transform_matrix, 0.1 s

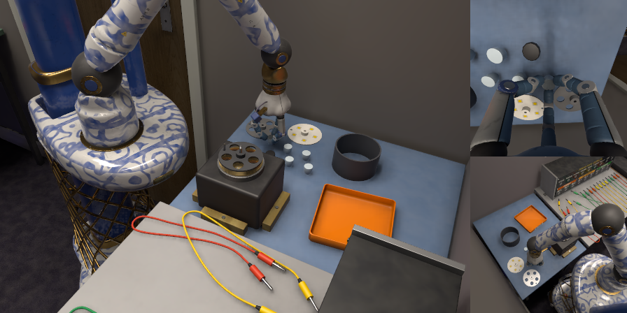R 283 356 798, 0 -1 -100, -97 23 0, 18, tips 0 -17 146, 15 9 147, -15 9 147. Base. Camera 921 -311 1516, -58 49 -65, 65 76 -1
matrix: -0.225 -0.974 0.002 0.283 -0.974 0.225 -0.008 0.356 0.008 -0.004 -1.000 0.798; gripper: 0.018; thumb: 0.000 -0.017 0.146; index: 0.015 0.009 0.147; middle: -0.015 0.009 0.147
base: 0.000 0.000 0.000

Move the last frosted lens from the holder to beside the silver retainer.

matrix: -0.224 -0.975 0.006 0.283 -0.975 0.224 -0.003 0.356 0.002 -0.006 -1.000 0.788; gripper: 0.003; thumb: 0.000 -0.011 0.144; index: 0.006 0.004 0.143; middle: -0.007 0.004 0.143
